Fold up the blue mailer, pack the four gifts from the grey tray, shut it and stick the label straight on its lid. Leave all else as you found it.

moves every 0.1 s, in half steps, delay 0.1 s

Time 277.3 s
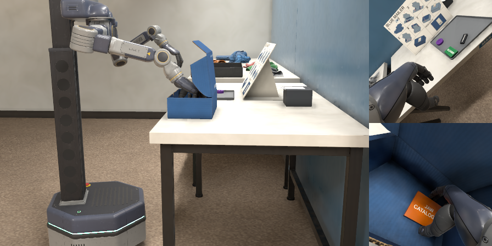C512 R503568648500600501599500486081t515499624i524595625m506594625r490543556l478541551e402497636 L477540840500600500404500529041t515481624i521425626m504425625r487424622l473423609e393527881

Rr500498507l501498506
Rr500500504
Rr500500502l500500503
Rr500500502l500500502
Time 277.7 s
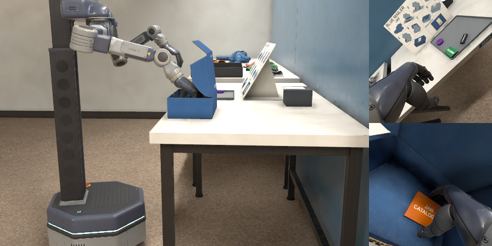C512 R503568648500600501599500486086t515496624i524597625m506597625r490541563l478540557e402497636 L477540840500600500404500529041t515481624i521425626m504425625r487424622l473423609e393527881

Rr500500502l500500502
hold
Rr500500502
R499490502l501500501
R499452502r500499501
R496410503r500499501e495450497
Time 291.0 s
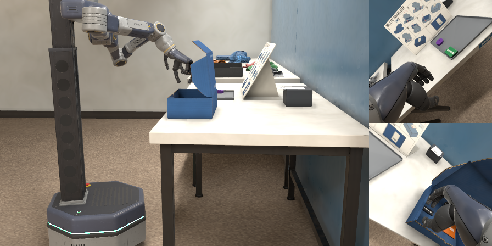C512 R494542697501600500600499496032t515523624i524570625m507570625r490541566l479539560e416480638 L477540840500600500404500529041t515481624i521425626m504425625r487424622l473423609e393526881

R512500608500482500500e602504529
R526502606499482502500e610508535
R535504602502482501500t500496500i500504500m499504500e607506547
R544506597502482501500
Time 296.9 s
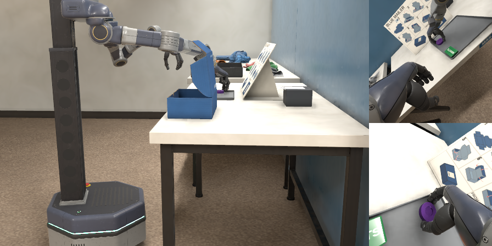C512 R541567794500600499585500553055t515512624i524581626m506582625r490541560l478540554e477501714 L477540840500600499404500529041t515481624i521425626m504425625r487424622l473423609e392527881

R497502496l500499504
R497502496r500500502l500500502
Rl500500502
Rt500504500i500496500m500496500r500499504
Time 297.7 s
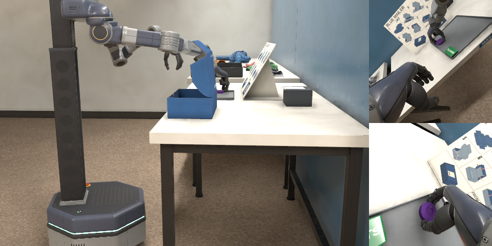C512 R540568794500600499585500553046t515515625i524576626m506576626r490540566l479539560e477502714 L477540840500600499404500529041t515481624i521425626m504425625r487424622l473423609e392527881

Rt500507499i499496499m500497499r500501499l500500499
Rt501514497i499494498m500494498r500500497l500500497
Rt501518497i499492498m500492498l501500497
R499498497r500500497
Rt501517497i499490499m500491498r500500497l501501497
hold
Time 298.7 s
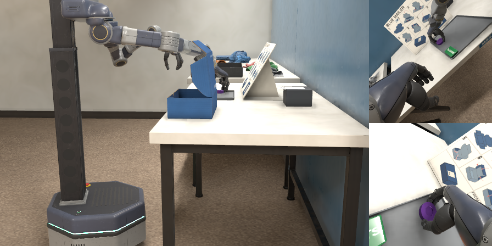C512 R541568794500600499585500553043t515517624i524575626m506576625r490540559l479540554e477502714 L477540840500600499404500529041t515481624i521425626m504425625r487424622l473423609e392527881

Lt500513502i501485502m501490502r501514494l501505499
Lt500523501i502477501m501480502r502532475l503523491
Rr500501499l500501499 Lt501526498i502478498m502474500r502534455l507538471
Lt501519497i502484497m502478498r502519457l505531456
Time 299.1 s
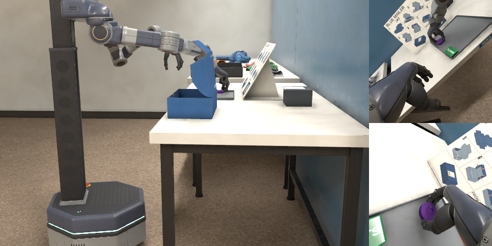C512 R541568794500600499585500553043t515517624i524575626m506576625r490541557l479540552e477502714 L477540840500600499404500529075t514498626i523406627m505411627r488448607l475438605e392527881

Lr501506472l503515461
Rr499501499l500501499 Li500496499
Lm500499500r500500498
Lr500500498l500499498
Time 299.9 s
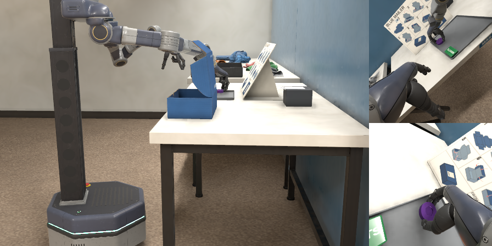C512 R541565794500600500585499552043t515517624i524575626m506576625r490542556l478542551e478500712 L477540841500600499404500529096t515512623i524394624m506394625r490461568l478461560e392527881

R495400493 L502500492t500497501i500502501m500503500r500499498
R480406469500504500500 L522508466500496500500t500493502i500503501r500499498l501500499
R466428444499506502500 L545518440500492500500t500497501r500499499
R457462419499506502500 L555522425500492500500t500495501i500504501m500503500
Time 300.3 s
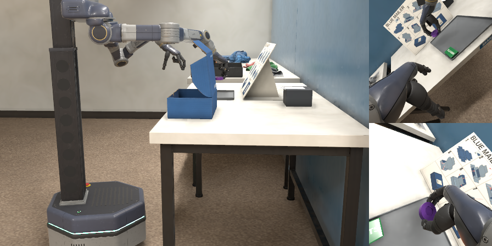C512 R538546790501600500586499551043t515517624i524575626m506576625r490542556l478542551e478489703 L481542836500600499404500527096t515508624i523396625m506396625r490460566l479461560e400527880

R448488405502508501500e478482399 L558522424501492498500t500484503i500510502m500509501r500500498l500500498
R443498402502508501500e471486399 L557522426501490498500t500497500i500504500m500505500r500500501l500500501
R442500404499508502500e463488402 L555522425501490498500t500495501i500502500r500500499l500501500
R442500404499508502500e459490411 L555522425501490498500t500484500i500507501m500508500r500499498l500500499
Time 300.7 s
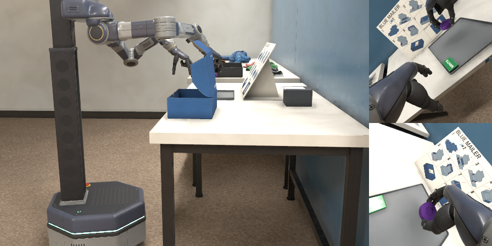C512 R527543770501600501589499546043t515517624i524575626m506576625r490542556l478542551e472486681 L494547820500600499402500520081t515499626i523404626m506403626r490460565l479461559e418526874

R442502404499508502500e452494414 L556522428501490498500t500501499i500502500m500504500r500500501l500500501
R443502402499508502500e443496414 L556522428500492500500i500501499m500504500r500500501l500500501
R444500403499508502500e437498418 L551520432500492500500t500508498
R443500405500508500500e427496419 L529512457i500501499
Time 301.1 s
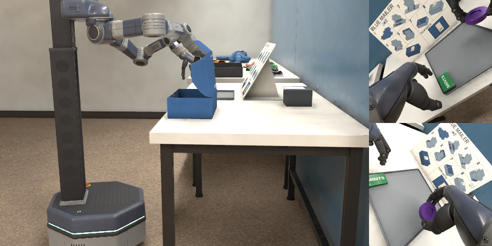C512 R515543749501600500591499540043t515517624i524575626m506576625r490542556l478542551e460484662 L506552804499600500401499514077t515499625i523406626m506407626r490460566l479461560e434525864

R443498405500508500500e421494427 L507502486t500493500i500503500m500505499r500500499l500500499
R441498406499508502500e411496429 Lt500484500i500508501m500509499r500500497l501500497
R443498407499508502500e404496437 Lt500501500i500501500m500499500r500500501l501500500
R448500405499508502500e398498445 Li500499500r500500501
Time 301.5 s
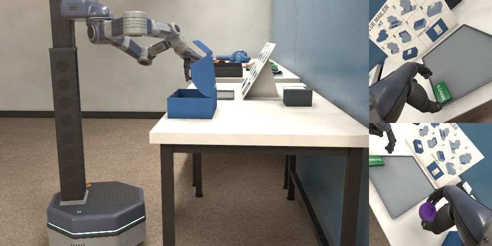C512 R503543728501600501594499535043t515517624i524575626m506576625r490542556l478542551e440483646 L509553801500600500401500512063t515490625i523411626m506414625r490460564l479461558e435525863

R452500401501508503500e389498453 Lr500500502
R462500399501508503500e387498461
R473498396500508500500e395496477
R483500394500508500500e405498487
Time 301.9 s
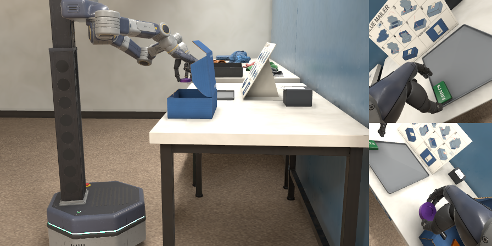C512 R495543706500600501596499529043t515517624i524575626m506576625r490542556l478542551e415483638 L509553801500600500401500512076t515498625i523408626m506408625r490460566l479461560e435525863

R488502392500508500500
R499502394499508502500
R511504393497508501500e454512498
R517506394498508499500e469516499
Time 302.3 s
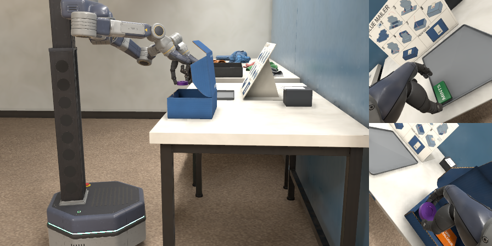C512 R494543682500600501597500523043t515517624i524575626m506576625r490542556l478542551e400485636 L509553801500600500401500512076t515499625i523408626m506408625r490460566l479461560e435525863

R519508395500508500500e482520500
R519508395500508500500e491520500
R519508395498508499500e498524499
R521504396498508499500e507524499
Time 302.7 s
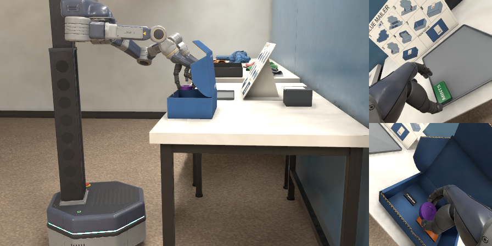C512 R499546659500600501599500517043t515517624i524575626m506576625r490542556l478542551e397490636 L509553801500600500401500512076t515499625i523408626m506408625r490460566l479461560e435525863

R520504402498508499500e519518499
R511504440e516510499
hold
hold
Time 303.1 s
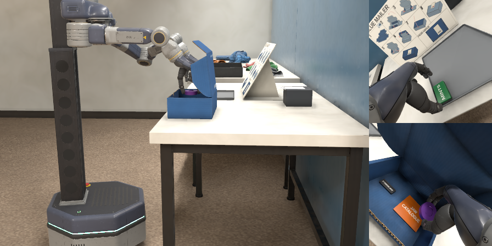C512 R502547642500600501599499513043t515517624i524575626m506576625r490542556l478542551e399493636 L509553800500600500401500512076t515499625i523408626m506408625r490460566l479461560e435525863

R496498503
hold
R499504502500502500500
R498532504
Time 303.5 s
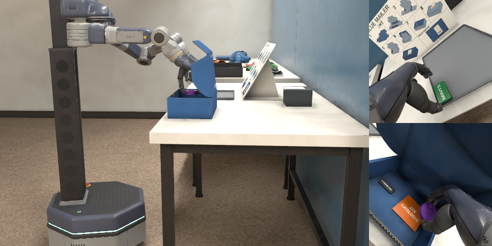C512 R502547642501600500599499513043t515517624i524575626m506576625r490542556l478542551e399493636 L509553801500600500401500512076t515499625i523408626m506408625r490460566l479461560e435525863

R499560506499500502500
R500568504e508532502
R498560504e508526502
R497542501e504520502
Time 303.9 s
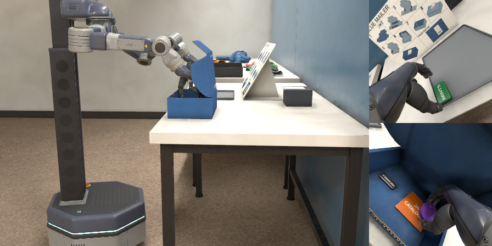C512 R503560643500600500599500512043t515517624i524575626m506576625r490542556l478542551e400500637 L509553801500600500401500512076t515499625i523408626m506408625r490460566l479461560e435525863

R496528503
R496514503
Rt501513498i499493499m500493498r500501500
Rt500504500i500498500m500498500r500501500 L499500502
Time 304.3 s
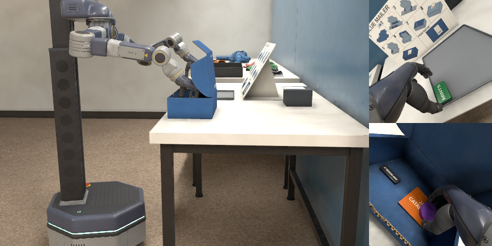C512 R502565643500600500599500512043t515517624i524575626m506576625r490542556l478542551e400502637 L509553801500600500401500512076t515499625i523408626m506408625r490460566l479461560e435525863

Rt500499500i500501500m500501500r500499500
Rt500498500i500502500m500502500r500499500
Rt500497500i500504500m500503500
Rt500496500i500504500m500504500
Rt500493500i500509500m500508500r500499502l500498504
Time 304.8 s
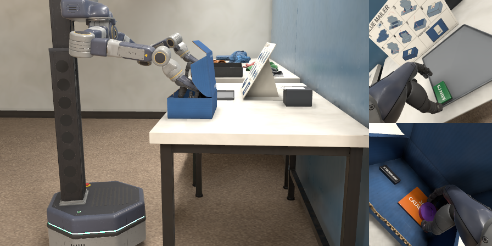C512 R502565643500600500599500512049t515514624i524578626m506578625r490542556l478542551e400502637 L509553801500600500401500512076t515499625i523408626m506408625r490460566l479461560e435525863

Ri500507500r500499506l500499503
Rt500497500l501498506
Rm500501500
Rr500500502l500500503
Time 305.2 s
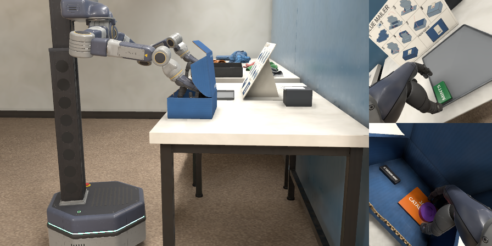C512 R502565643500600500599500512062t515508624i524585626m506585625r490541561l478540555e400502637 L509553801500600500401500512076t515499625i523408626m506408625r490460566l479461560e435525863

Rr500500502l500500502
Rr500500502
Rr500500502l501499502
Rr500500502l501500501
Rr500500502l501500501
hold
R499498502
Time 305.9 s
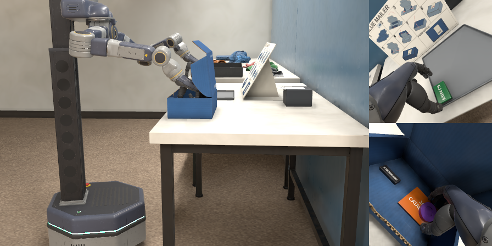C512 R502565643500600500599500512062t515508624i524585626m506585625r490541566l479539559e400502637 L509553801500600500401500512076t515499625i523408626m506408625r490460566l479461560e435525863

R498498504
hold
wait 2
L502534501
L507566499
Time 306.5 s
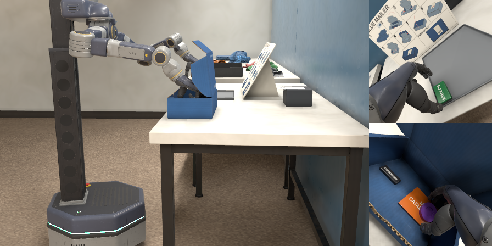C512 R502565643500600500599500512062t515508624i524585626m506585625r490541566l479539559e400502637 L509554801500600500401500512076t515499625i523408626m506408625r490460566l479461560e434526862

R499498502 L506562501e485526494
L501540503e489514499
L498520504e494508499
L497506501e498502499
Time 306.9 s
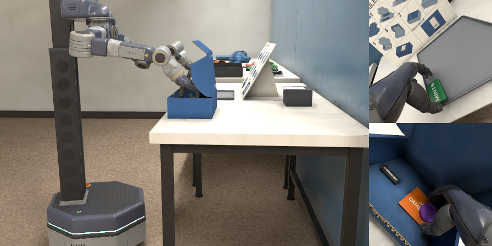C512 R502565643500600500599500512062t515508624i524585626m506585625r490541566l479539559e400502637 L510566801500600500401500512076t515499625i523408626m506408625r490460566l479461560e432531861

L504500500
L509500500
L512502499t500499500
L512506499
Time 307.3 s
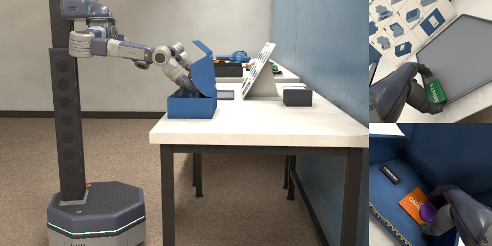C512 R502565643500600500599500512062t515508624i524585626m506585625r490541566l479539559e400502637 L512566800499600500401499512077t515500624i523408626m506408625r490460566l479461560e433530861

L511510501
L509512500t500495500
Lt500492501
Lt500495501i500502500m500504500
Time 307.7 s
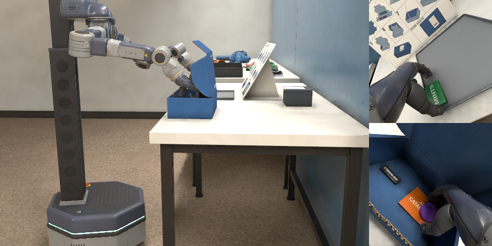C512 R502565643500600500599500512062t515508624i524585626m506585625r490541566l479539559e400502637 L514567800499600500401499512082t515505624i523408626m506408625r490460566l479461560e435529859

L501510503t500497501i500510500m500512500
L501510503500500496500i500510500m500512500
Li500510500m500506500
Lt500496501i500504500m500504500
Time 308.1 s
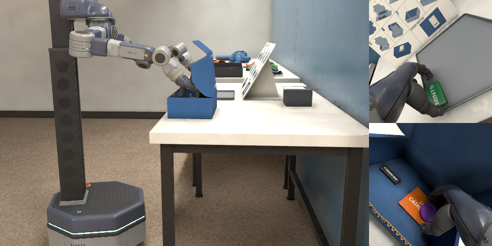C512 R502565643500600500599500512062t515508624i524585626m506585625r490541566l479539559e400502637 L515567800499600500401499512074t515507623i523417626m506418625r490460566l479461560e435529859

Lt501494502i500499500m500501500
Lt501488502i500501499m500504499r500500499l500500499
Lt501482502i500504499m500506498r500500497l500500497
L496510503t501477501i500507499m500507498
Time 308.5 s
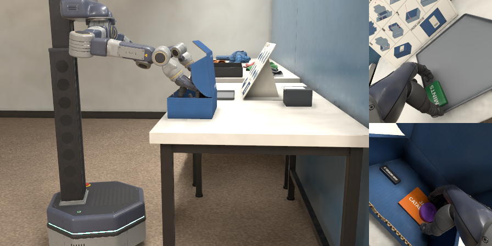C512 R502565643500600500599500512062t515508624i524585626m506585625r490541566l479539559e400502637 L514567800499600500401499512069t515505624i523421625m506423625r490460565l479461559e435529859

Lr500500497l501500497
Lt501480501r500500497l501499497
hold
Lr500500497l500500498
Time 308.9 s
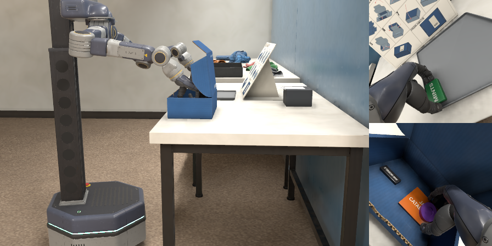C512 R502565643500600500599500512062t515508624i524585626m506585625r490541566l479539559e400502637 L514566800499600500401499512058t514498625i523425625m506426624r490460561l479460555e435529859

Lr500500497l500500498
Ll500500498
Lr500499498l500499498
hold
Lr499499499l500499499
L499504502r499499499l500499499
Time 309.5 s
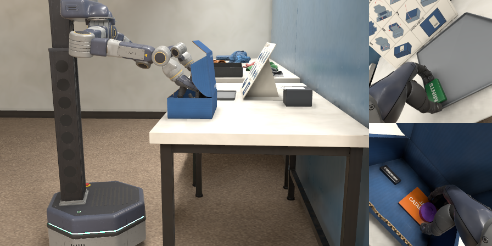C512 R502565643500600500599500512062t515508624i524585626m506585625r490541566l479539559e400502637 L514566800499600500401499512058t514498625i523425625m506426624r490459558l479460552e435529859

L499498502
L504498502t501482499i499506499m500507499r500499499l500499499
L509500500t501484499m500509499r500499499
L510500498i499508499
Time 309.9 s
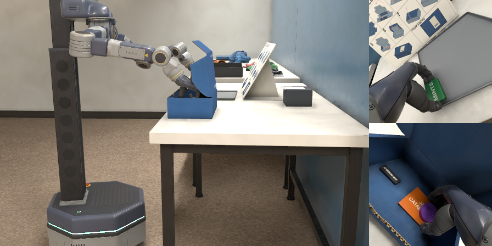C512 R502565643500600500599500512062t515508624i524585626m506585625r490541566l479539559e400502637 L516566800500600500401500512056t515495625i523425625m506425624r490458556l478458551e435529859

L509500500t501488500i500505500m500507499
L506500501t500495500i500501500m500501499
R499498502 Lt500499500i500498500m500498500
Lt500501501i500497500m500497500
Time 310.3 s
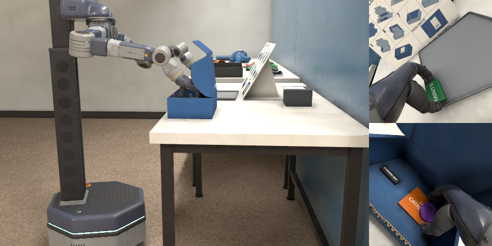C512 R502565643500600500599500512062t515508624i524585626m506585625r490541566l479539559e400502637 L517566800500600500401500512058t515497624i523424625m506425624r490458556l478458551e436529858

Lt500502501i500496500m500496500
Lt500503500i500495500m500496500
hold
Lt500503500i500498500m500498500
